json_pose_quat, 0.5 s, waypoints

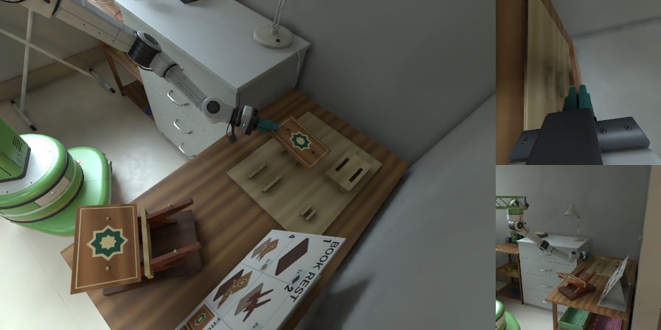R 999 -334 101, 88 -44 -15, 13 -7 99, 8. Base. Camera 683 -876 776, 22 51 -83, 96 -28 9
{"arm": {"position": [0.999, -0.334, 0.101], "rotation": [0.554, 0.645, 0.399, 0.344], "gripper": 0.008}, "base": [0.000, 0.000, 0.000]}

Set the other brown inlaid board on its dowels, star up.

{"arm": {"position": [0.954, -0.355, 0.205], "rotation": [0.577, 0.641, 0.367, 0.348], "gripper": 0.000}}
